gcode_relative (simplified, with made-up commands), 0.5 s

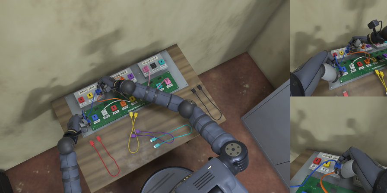R 757 -17 78, 15 57 -81, 97 -24 1, 4, tips 15 34 124, 16 60 125, 6 45 63, -10 43 56, -22 42 50. L 636 135 145, -11 -54 -83, -98 21 0, 3, tips 16 -34 124, 16 -59 125, 6 -45 62, -11 -42 56, -22 -42 51. Base. Camera 195 187 1489, 25 -25 -94, -65 -76 3

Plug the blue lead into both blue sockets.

T1 G91 G1 X9.0 Y-1.8 Z0.9 A-0.5 B0.1 C0.0 S0.0
T2 G91 G1 X0.0 Y0.0 Z0.0 A0.0 B0.0 C0.0 S0.0
